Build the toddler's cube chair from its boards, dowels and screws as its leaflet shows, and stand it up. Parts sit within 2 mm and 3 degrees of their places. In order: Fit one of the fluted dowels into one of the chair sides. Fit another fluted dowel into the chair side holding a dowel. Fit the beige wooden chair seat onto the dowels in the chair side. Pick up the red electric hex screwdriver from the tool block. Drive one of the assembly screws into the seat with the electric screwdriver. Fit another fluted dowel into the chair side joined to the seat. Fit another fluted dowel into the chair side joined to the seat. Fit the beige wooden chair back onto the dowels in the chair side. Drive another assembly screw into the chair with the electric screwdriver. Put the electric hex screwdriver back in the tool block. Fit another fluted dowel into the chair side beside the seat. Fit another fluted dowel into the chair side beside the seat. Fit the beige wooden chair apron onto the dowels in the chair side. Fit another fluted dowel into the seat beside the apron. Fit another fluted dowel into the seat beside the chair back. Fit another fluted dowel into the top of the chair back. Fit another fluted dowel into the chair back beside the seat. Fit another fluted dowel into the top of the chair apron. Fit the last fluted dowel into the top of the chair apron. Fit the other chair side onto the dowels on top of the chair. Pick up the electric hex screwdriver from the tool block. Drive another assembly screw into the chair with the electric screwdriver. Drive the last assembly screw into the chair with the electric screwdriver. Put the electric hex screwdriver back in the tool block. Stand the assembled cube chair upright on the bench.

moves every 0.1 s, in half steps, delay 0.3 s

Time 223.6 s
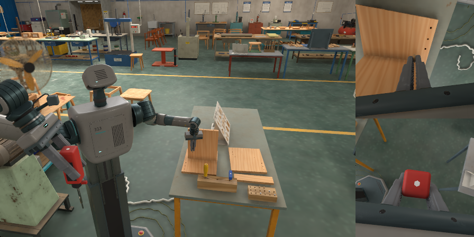C526 R429618392550587501502500400042e322586424 L525772651496598520401499485006e447708664

L465586529500492500500
L480564517501496498500
L492536507
hold
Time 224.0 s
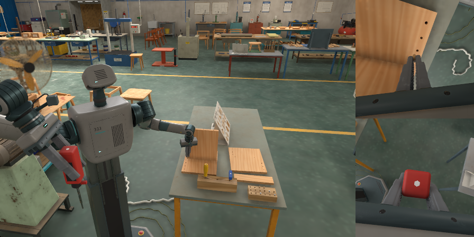C526 R429618392550587501502500400042e322586424 L516792659494598520403499476006e437714660

L499504502
hold
hold
hold
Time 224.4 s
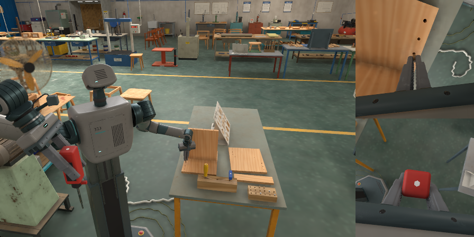C526 R429618392550587501502500400042e322586424 L513800661495598520403500474006e435717657

hold
hold
L502500501
L501502503
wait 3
L499502502
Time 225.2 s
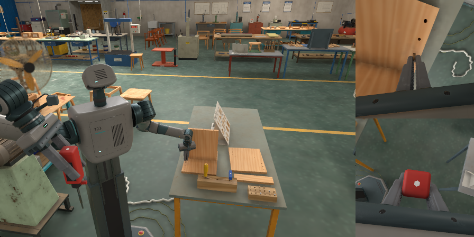C526 R429618392550587501502500400042e322586424 L514800661495598520403500474006e435717657

L498504504
L498506504
L496508503
L497510501
L497510501
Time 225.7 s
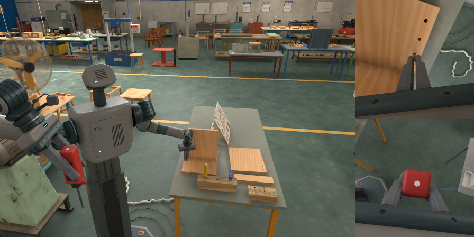C526 R429618392550587501502500400042e322586424 L514801661495598520403500474006e435717657

L499510502
L499510502500498500500
L498510504
hold
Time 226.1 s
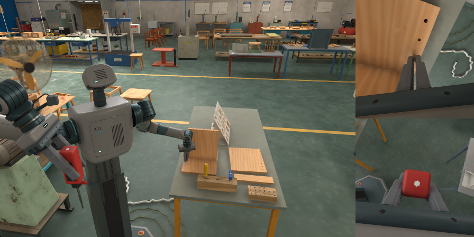C526 R429618392550587501502500400042e322586424 L513803661495598520403500474006e435717657

hold
hold
L495506506 B499500498
L490506506500498500500 B498501496
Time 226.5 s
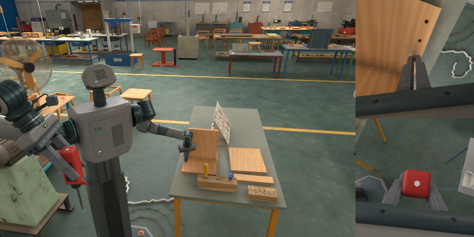C526 R429618391550587501502500400042e322586424 L514803661495598520404500474006e435718656

L485506508 B497503493
L481506510500496500500 B496504490
L475506514500494500500 B495504487
L472506515500492500500e474502493 B494505484
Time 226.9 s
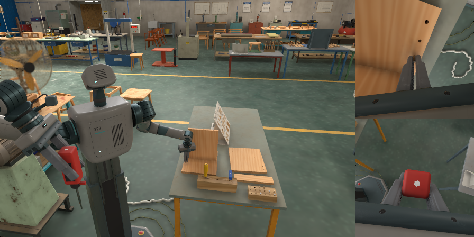C526 R428618391550587501502500400042e321586424 L514803661495598520404500474006e435718657

L468504517500492500500e470502493 B493506482
L466504518500490500500 B492506480
L463504519498490499500 B492506479
L460504520498490499500 B492507478
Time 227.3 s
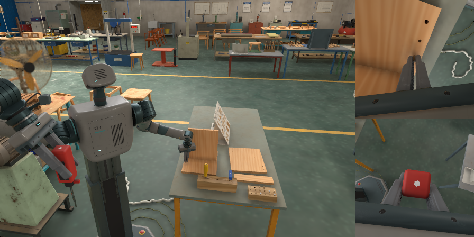C526 R422618393550587499498500400042e316586430 L514803661495598520403500474006e436717658

L459504519498490499500 B491508477
L459504519500488500500 B491508476
L459506522500488500500 B491507476
L460506520499488497500 B491507477
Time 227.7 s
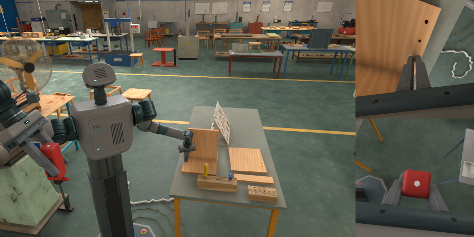C526 R412618396550586496492500400042e309586439 L514803661494598520403500474006e436716659

L462504521501490498500e459498492 B491507478
L462504521501490498500e460498490 B492507479
L467504521500490500500e465498493 B493506481
L470504518500492500500 B493506483
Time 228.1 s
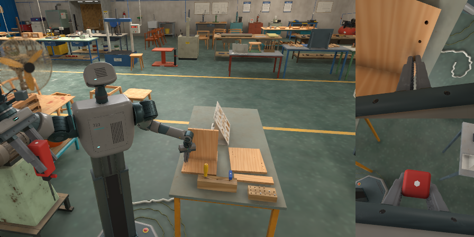C526 R402618400550586493485500401042e302586450 L514804661494598520403499474006e438715660

L474504516500492500500 B494505485
L478502516501494498500 B495504488
L484502514501494498500 B496503491
L487502511 B497502493
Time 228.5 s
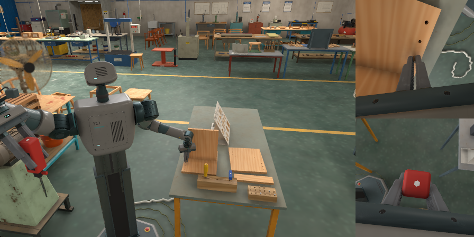C526 R393618404549586490479500402042e297586459 L514804661494598520403499474006e438714661

hold
hold
hold
hold
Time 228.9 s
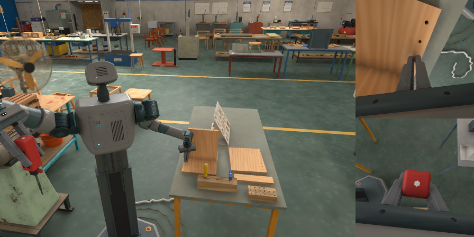C526 R389618406549586488476500403042e294586465 L514804661494598520403500474006e438713662

hold
hold
L500510504500500500500
L499518506
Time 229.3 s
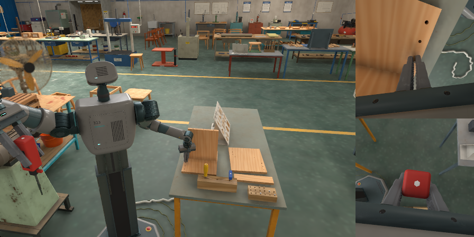C526 R389618406549587488476500403042e294586465 L514804661495598520404500474006e437713662

L499526506
L499530506
L499528506
hold
L499508506
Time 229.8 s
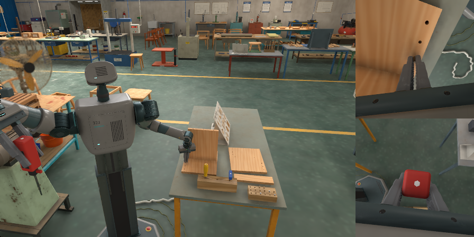C526 R389618406549586488476500403042e294586465 L514805661495598520404501474006e438714661

L499498506500500500510
L499494506
hold
hold
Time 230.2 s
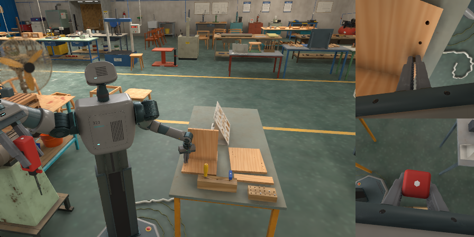C526 R389618406549586488476500403042e294586465 L514806661495598520404500474006e438714661

L500496500
L500486500
L501472498
L502446488e494492503
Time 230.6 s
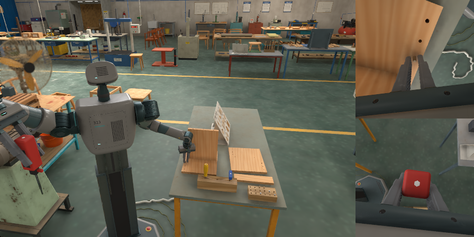C526 R389618406549587488476500403042e294586465 L513806662495598520404500474016e437714662

L505424473e490506493
L513408453499502502500e501510494
L524402440499506502500e523504503
L540398440499510502500e550490517
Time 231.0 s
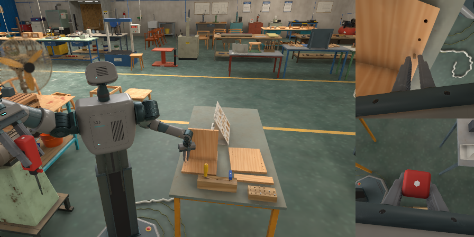C526 R389618406549587488476500403042e294586465 L514800660495598520403501474016e437712663

L553396446500514500500e568482526
L562392454500514500500e584476530
L563392456499516502500e591472529
L565390457499516502500e602456533
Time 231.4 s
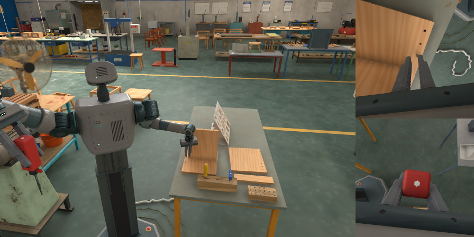C526 R389618406549586488476500403042e294586465 L518783650496598520403501478016e439713663

L563392456499516502500e605450532
L563392456500516500500e606450526
L565394457500518500500e607458515
L571402454500520500500
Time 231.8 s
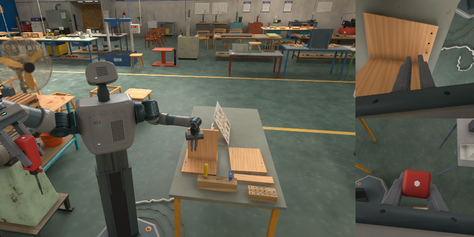C526 R389618406549587488476500403042e294586465 L529764643498598521401500487016e454708668

L580416447499522502500
L591442437499524502500
L601466431500526500500
L608488427500528500500e624486461
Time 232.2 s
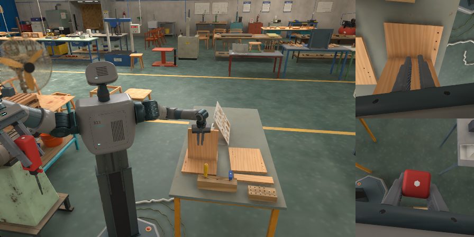C526 R389618406549587488476500403042e294587465 L541746634500598521400501498016e472700671

L608498426500528500500
L608502426498528499500
L609502424499528497500
L609502424499530497500
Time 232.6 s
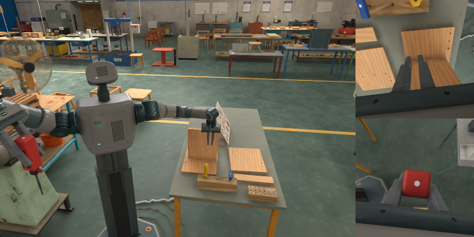C526 R390618406549587488476500403042e294586465 L558741622502598521401499513016e495695667

L609502424499530497500
L608502426498530499500e595484434
L607504425498528499500e589488429
L606516426499528497500
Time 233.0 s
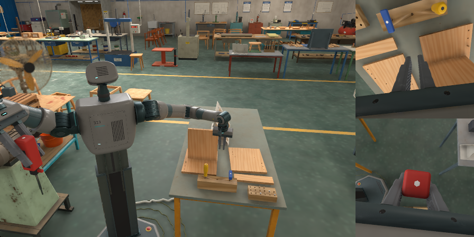C526 R390618406549587488476500403042e294586465 L577741609506598520405499530016e514691658

L600530428499528497500
L590558436499524497500
L578580446499522497500
L568598452499520497500
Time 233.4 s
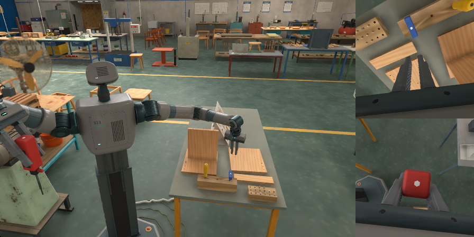C526 R390618406549587488476500403042e294586465 L595743596508598519411499545016e530688646

L561606455499518497500
L558606458496516498500
L557604460496516498500e539506430
L552594464497514496500
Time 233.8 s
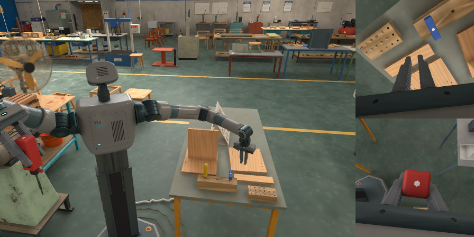C526 R390618406549587488476500403042e294586465 L609757586511598518417499556016e541684635

L546586468497514496500
L542578470497512496500
L541578469498512499500
L540578467498512499500
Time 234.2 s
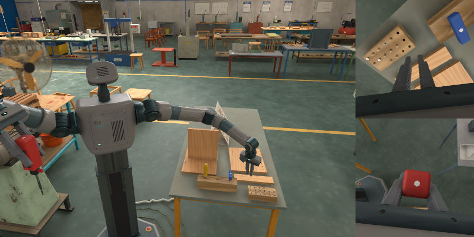C526 R390618406549587488476500403042e294586465 L619775579512598517423499563016e549684623

L532568469498512499500
L523552473
L511530483499506497500
hold
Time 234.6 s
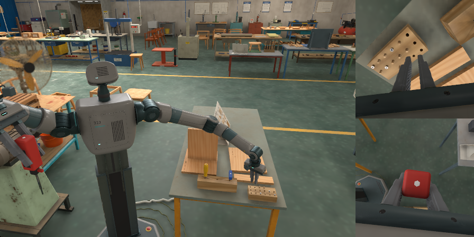C526 R390618406549587488476500403042e294586465 L627788574513598515427499568016e551692610

hold
hold
hold
hold
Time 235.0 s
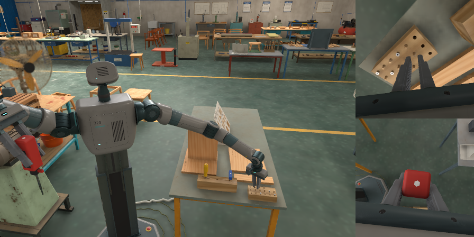C526 R390618406549587488476500403042e293586465 L630793571515598515429500570016e551698602

L497498501
hold
L496496503
hold
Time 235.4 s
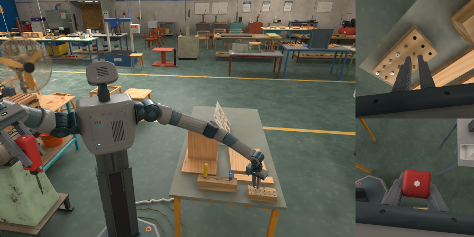C526 R390618406549587488476500403042e293586465 L630793571515598515429500571016e550698602

hold
hold
L497508501
L496520500
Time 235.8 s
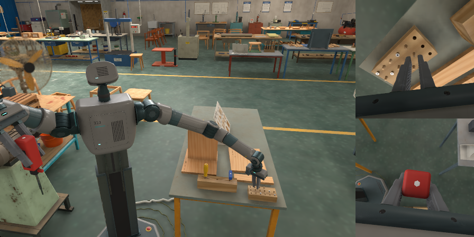C526 R390618406549587488476500403042e293586465 L629793571515598515429500571016e550698603

L496528500
L497526501500500500500
L497518501
hold
hold
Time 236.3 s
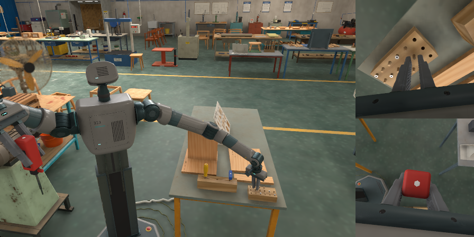C526 R390618406549587488476500403042e293586465 L629796571515598515429500571016e550700601

hold
L497496501500500500484
hold
L497496501
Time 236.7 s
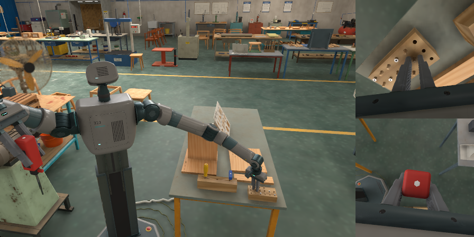C526 R390618406549587488476500403042e293586465 L629799571515598515429500571016e550702599

hold
L497490501
L499476502
L495454504
L491426509500498500500
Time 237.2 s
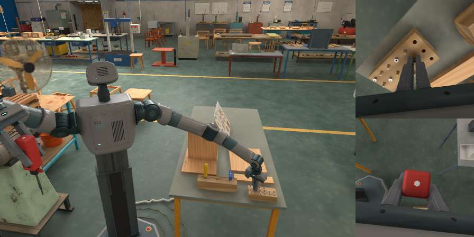C526 R390618406549587488476500403042e293586465 L629799571514598515429500571006e550702599

L480412512500496500500
L468410519500492500500
L457418523499490502500e506424566
L451420524499488502500e495442565
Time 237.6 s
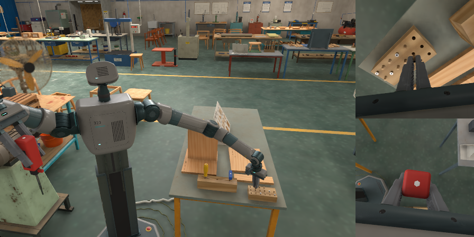C526 R390618406549587488476500403042e293586465 L629791572515598515429500570006e551697604

L449418525499488502500e480476564
L449414530501488503500e470500563
L444406534501486503500e464506565
L440396538502484501500e462504564
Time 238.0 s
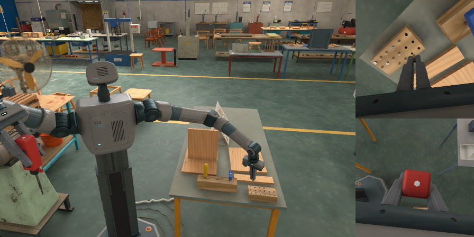C526 R390618406549587488476500403042e293587465 L622777575514598515425501566006e552684616

L433388542502482501500
L432384544502482501500
L427386545502482501500e464494556
L421392547502480501500e461498554
